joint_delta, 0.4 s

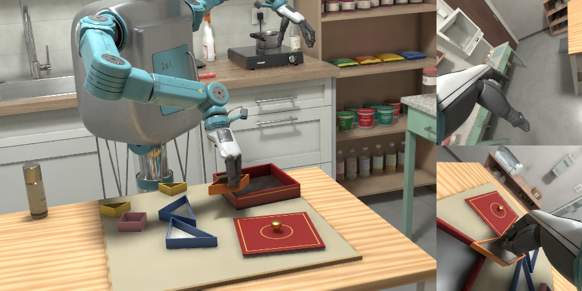R joints 77 51 -102 109 38 -86 116, 465 -304 97, 0 0 -100, 68 -73 0, 0, tips 15 39 124, 24 51 126, 7 53 125. L joints 68 111 -57 128 89 -58 24, 335 447 323, 0 0 -100, -100 0 0, 96, tips 15 12 123, 21 -106 124, 4 -106 125. Torso joints 469. Base. Camera 1122 -1495 641, -48 82 -31, 87 48 -6

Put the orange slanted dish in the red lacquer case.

R481336515489522381603500t502517494i498492496m499492496 L500501498500499502500500 B500500500
